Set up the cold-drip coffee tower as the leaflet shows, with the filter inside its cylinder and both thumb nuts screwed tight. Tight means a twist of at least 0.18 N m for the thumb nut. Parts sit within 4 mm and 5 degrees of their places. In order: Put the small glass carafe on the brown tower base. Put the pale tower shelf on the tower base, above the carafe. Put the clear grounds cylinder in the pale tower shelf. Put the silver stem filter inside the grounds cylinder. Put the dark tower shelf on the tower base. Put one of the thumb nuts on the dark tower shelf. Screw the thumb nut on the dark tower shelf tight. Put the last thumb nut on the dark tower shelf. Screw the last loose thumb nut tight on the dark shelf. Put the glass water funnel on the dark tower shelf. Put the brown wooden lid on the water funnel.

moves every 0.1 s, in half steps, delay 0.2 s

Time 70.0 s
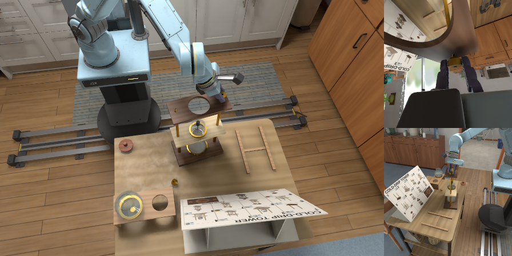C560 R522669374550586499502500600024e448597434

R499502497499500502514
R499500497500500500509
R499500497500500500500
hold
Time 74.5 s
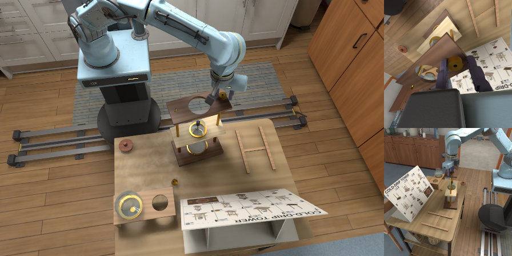C560 R519670377500600500600500496033e447610415

R503500499500502500500
hold
R500500500500508500500
R501500503500544500500
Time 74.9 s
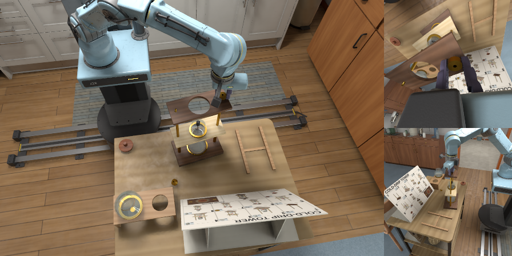C560 R519670377499600500600501498023e447610414

R503500508500582500500
R505500509498598499500
R507500508498602499500
R507500508499602502500
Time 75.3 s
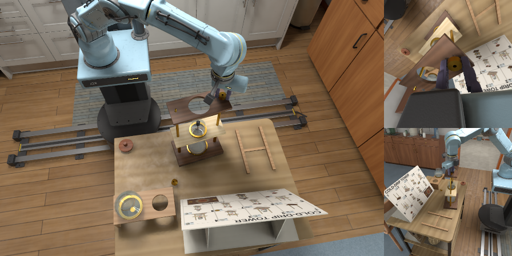C560 R519670379500600500586500449023e448609417

R510500507499604502500
R511500505500606500500
R513500502500606500500
R512500499499606502500
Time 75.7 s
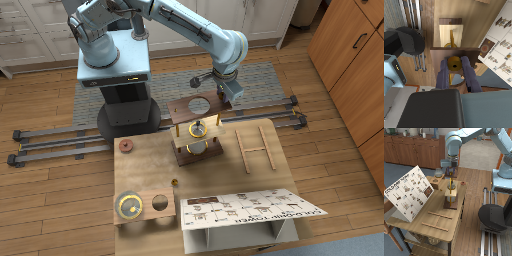C560 R521670380500600500525500403023e452608421

R512500499499606502500
R511500496500606500500
R510500494500608500500
R509500491499610502500
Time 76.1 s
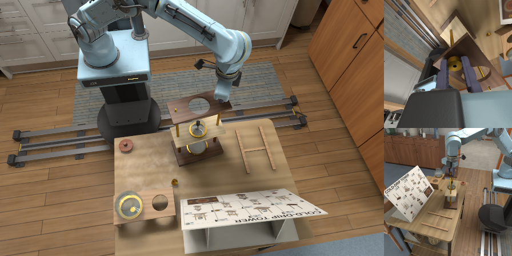C560 R523670380500600500447500415023e456610424

R507502490499612502500
R505500489500610500500
R503502488499612502500
R501502489499610502500
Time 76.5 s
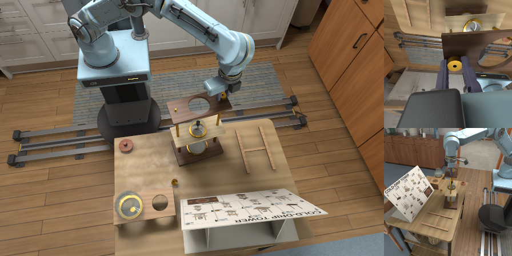C560 R525670378500600501401500484023e460613427

R499500488497612501500
R496500489499610502500
R494502490500610500500
R493502492500610500500
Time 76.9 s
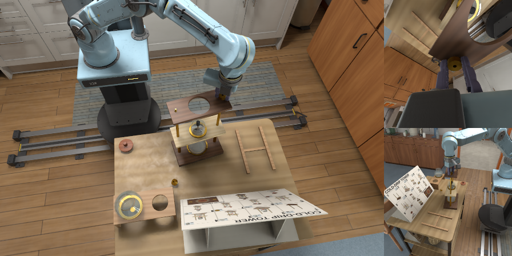C560 R524670375500600500422500563023e463615429

R489502495499610502500
R488502497499612502500
R489502499499612502500
R488502501499612502500
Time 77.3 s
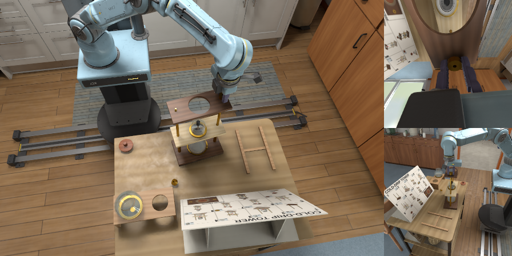C560 R522670374500600500484500599023e465614432

R489502504500612500500
R492502503500592500500
R496502503499550502500
R498502499499514502514
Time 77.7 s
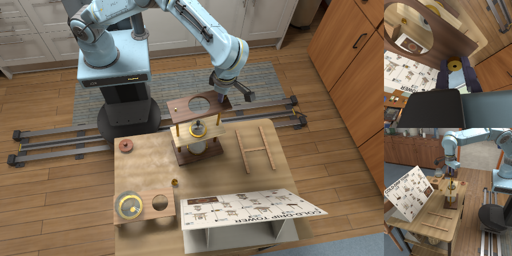C560 R520670375500600500568500573023e467614437

R499502497500502500510
hold
hold
hold
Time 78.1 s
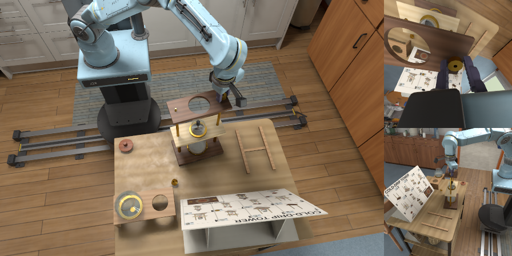C560 R520670375500600500573500569033e468615437

hold
R503498495500452500500
R507498490500406500500
R510498489500390500500
R513500495500390500500
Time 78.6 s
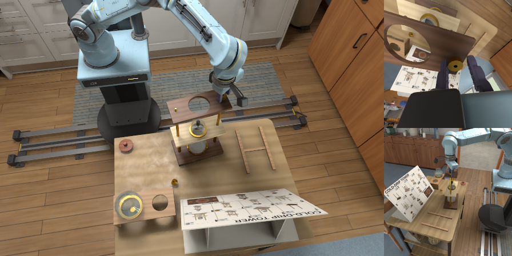C560 R520670374500600500553500585033e466615435

R515500501500388500500
R514500503500388500500
R513500504502390501500
R514500509502390501500
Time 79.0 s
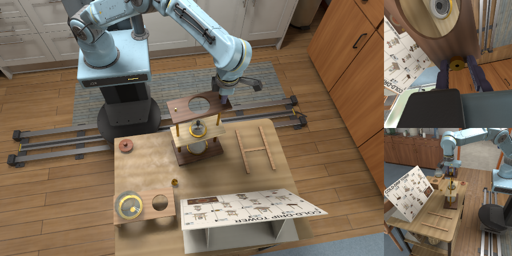C560 R523670373500600500472500596033e464615430

R510500512501390498500
R506498514501390498500
R503500512500390500500
R502502514500390500500
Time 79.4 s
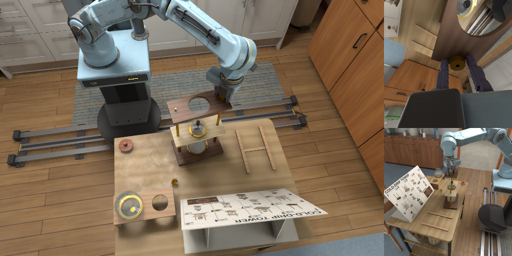C560 R526670376500600500406500533033e462615427

R499500515500388500500
R495498515500390500500
R491500514500390500500
R490500511500388500500
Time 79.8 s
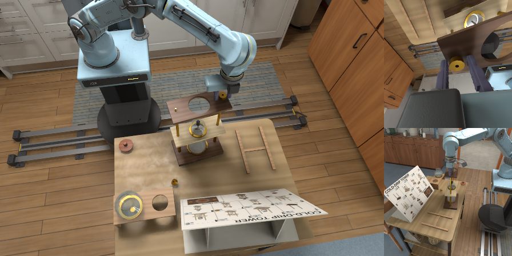C560 R526670379500600500408500461033e459612426

R488498507500390500500
R486500506500390500500
R485500504500392500500
R487500500502394501500
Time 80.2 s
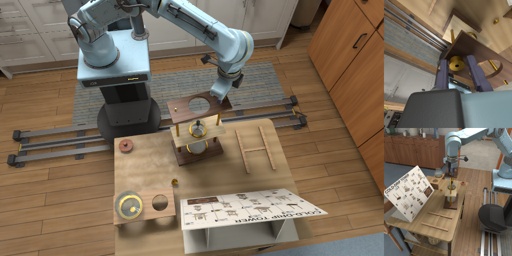C560 R523670381500600500468500405033e454609423

R487500496503396499500
R487500494501394498500
R488498492500396500500
R491500491500400500500
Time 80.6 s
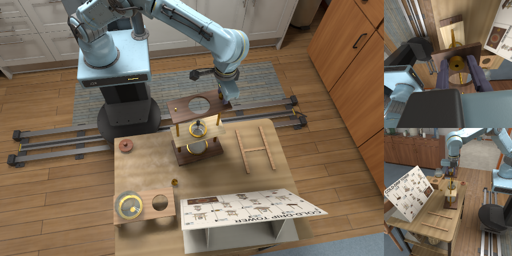C560 R520670380500600500547501412033e449608419

R495502488501402498500
R498500486501402498500
R503500488500418500500
R503500495500456500500
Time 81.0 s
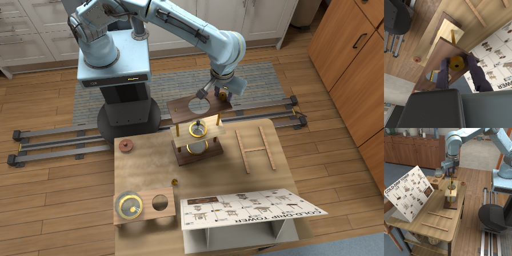C560 R519670378500600500598500478033e447609415

R501500498500488500482
hold
hold
hold
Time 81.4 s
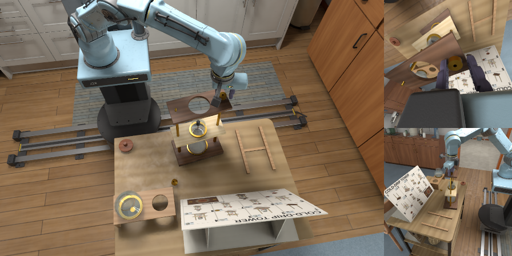C560 R519670377500600500600500498029e447610414

hold
hold
R499500502500516500500
R501500507500556500500
